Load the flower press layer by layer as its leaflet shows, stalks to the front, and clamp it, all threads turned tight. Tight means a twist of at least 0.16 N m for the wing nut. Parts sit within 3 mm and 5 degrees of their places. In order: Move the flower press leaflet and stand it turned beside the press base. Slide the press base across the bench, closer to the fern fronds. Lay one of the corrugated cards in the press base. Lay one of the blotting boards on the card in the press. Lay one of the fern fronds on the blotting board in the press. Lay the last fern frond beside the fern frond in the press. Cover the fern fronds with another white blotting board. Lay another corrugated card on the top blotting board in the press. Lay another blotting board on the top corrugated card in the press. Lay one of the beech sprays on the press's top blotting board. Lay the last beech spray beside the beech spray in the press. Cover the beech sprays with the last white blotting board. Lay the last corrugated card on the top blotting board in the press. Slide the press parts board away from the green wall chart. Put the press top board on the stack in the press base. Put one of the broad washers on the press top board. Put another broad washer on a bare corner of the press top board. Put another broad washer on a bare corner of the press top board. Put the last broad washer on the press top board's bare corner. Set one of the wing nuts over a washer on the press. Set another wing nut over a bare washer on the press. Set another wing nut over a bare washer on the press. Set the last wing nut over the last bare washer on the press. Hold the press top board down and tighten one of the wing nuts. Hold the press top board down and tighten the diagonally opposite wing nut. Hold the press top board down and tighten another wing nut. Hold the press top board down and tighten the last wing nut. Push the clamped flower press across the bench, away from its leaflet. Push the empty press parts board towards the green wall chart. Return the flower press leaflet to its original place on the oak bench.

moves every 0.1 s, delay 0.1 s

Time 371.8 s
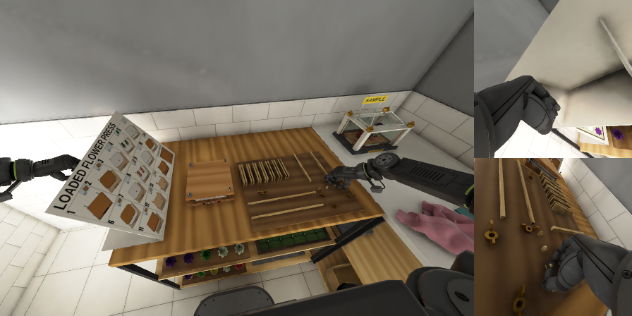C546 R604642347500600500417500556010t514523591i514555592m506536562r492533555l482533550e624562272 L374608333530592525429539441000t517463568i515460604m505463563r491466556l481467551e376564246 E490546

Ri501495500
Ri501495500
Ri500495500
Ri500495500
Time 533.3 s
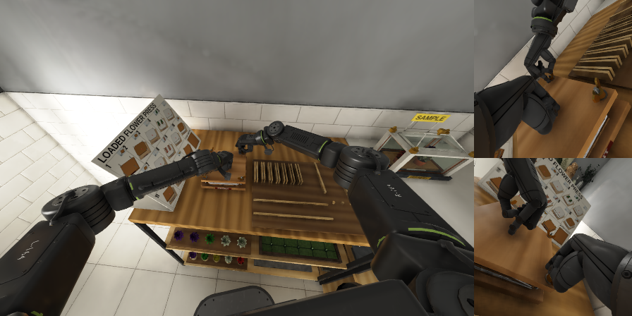C546 R505627383469595509409467526000t518537567i515538604m505536563r491534555l481533550e577576315 L493629361510598519457522413000t517463568i514459605m505463562r491466556l481467551e417584290 E490546

Ri499506502
hold
R500502503
R501502506
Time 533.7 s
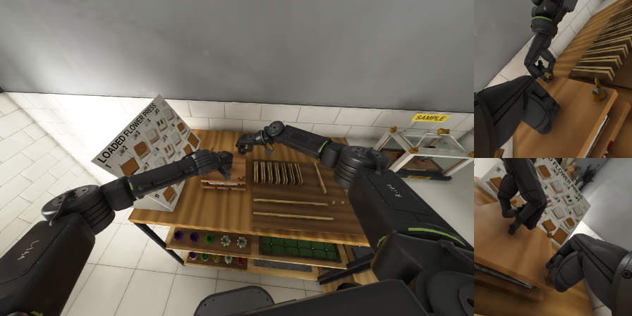C546 R505627383469595509409467526000t518537567i514542605m505536563r491534555l481533550e577576315 L493629361510598519457522413000t517463568i514459605m505463562r491466556l481467551e417584290 E490546

R501502508
R502502509i499502500 Li498488502
R502502510 Li498488502
R504502510i499502500
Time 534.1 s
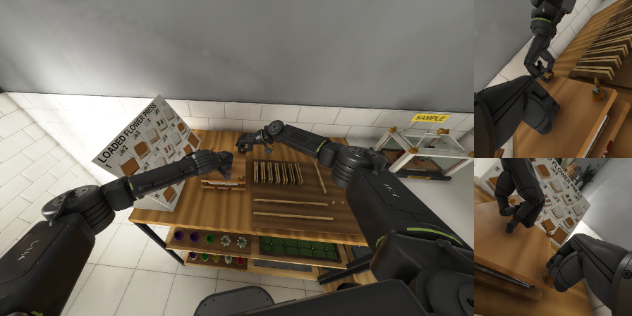C546 R505627385469595509409467526000t518537567i514541605m505536563r491534555l481533550e574577316 L493629361510598519457522413000t517463568i514458605m505463562r491466556l481467551e417584290 E490546

R505502511i499506502
R506502512i499502501
R507502512
R506502511i499500500
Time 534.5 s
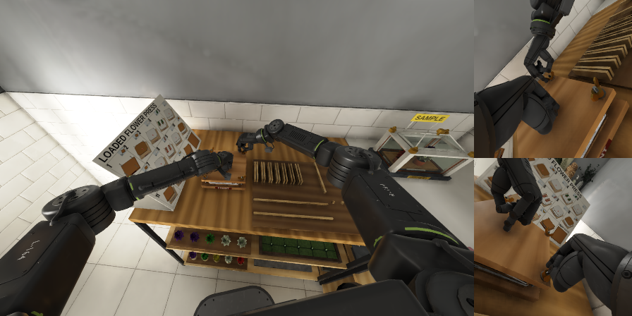C546 R506627387469595508409467525000t518537567i515542605m505536563r491534555l481533550e573577317 L493629362510598519457522413000t517463568i514456606m505463562r491466556l481467551e418584291 E490546

Ri499502500
Ri499500500 Li499491501
hold
Li499492501
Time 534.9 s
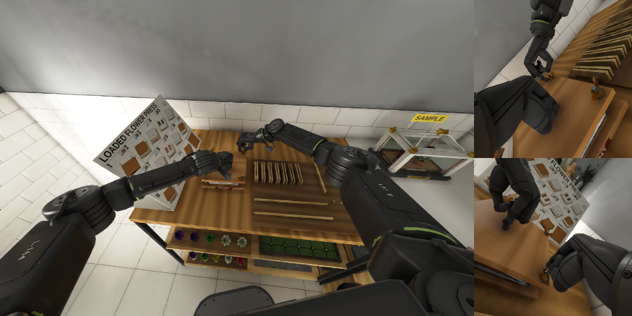C546 R506627388469595508409467525000t518537567i514542605m505536563r491534555l481533550e572577317 L494629362511598519456522413000t517463568i514456606m505463562r491466556l481467551e418584291 E490546

Ri499500500 Li499492501
R505502508i499499499
R504502506 Li499493501
R503501503i499499499 L500515503i499493501
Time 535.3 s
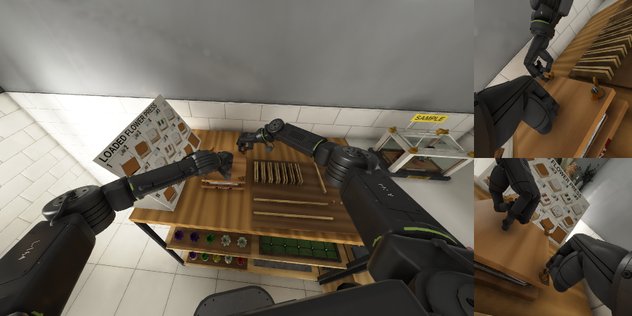C546 R506627387469595509409467525000t518537567i514542605m505536563r491534555l481533550e573577317 L494629362511598519456522413000t517463568i514456606m505463562r491466556l481467551e418584291 E490546

R501498500i499498500 L500514503i499493501
R500493498i499499500 L500510502
R499487497i500498499 L499503502e501495502
R499485497i500498499 L499495501e499491503
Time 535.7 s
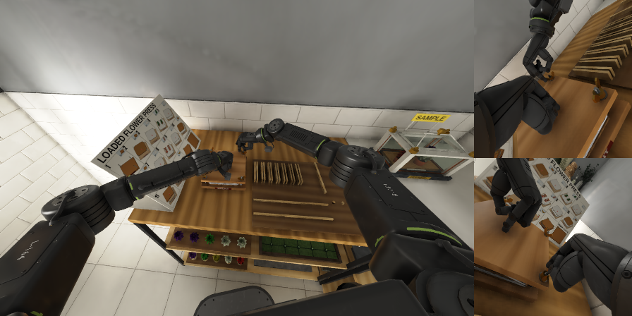C546 R505625385469595509409468526000t518537567i514541605m505536563r491534555l481533550e575575315 L493629361510598518456521412000t517463568i514459605m505463562r491466556l481467551e417583290 E490546

R500486498i500498499 L499487500
R500490497i500498500 L500481499i499492501
L500481497i500502499
Ri500499500 L500487497i501505499
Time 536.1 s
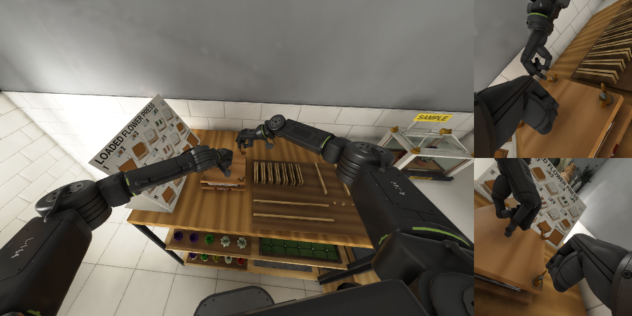C546 R505622384469595509409468526000t518537567i515539604m505536563r491534555l481533550e578573313 L493624360509598518457520412000t517463568i514454606m505463562r491466556l481467551e416580289 E490546

R499499498i500501501 Li501505499
hold
Li500501500
hold
